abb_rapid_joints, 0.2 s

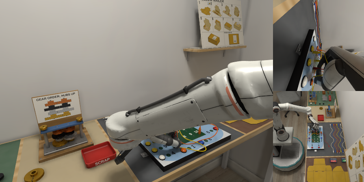R joints -24 0 121 -98 97 30, 494 -76 44, -27 -77 -58, 90 -41 13, 0, tips 23 55 153, 26 77 156, 9 62 92, -14 58 82, -30 58 74. Torso joints 296. Base. Camera 91 312 419, 84 -45 -31, -48 -88 -3
MoveAbsJ [-23.8,0.5,121.4,-98.4,96.9,30.4], vmax, fine, tool0;
g_MoveTo 0.0;
Set_thumb [23.1,54.8,153.0];
Set_index [26.3,77.3,155.7];
Set_middle [9.2,62.2,92.1];
Set_ring [-14.1,58.1,82.3];
Set_little [-30.3,58.0,74.2];
Set_torso [296.2];
Set_base [0.0,0.0,0.0];

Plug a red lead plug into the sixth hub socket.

MoveAbsJ [-23.7,0.9,121.8,-98.4,96.9,30.7], vmax, fine, tool0;
Set_thumb [26.3,64.6,148.7];
Set_index [28.4,66.6,149.9];
Set_middle [9.2,63.2,89.1];
Set_ring [-14.1,60.1,80.3];
Set_little [-30.3,59.0,72.2];
Set_base [-0.2,-0.1,0.0];
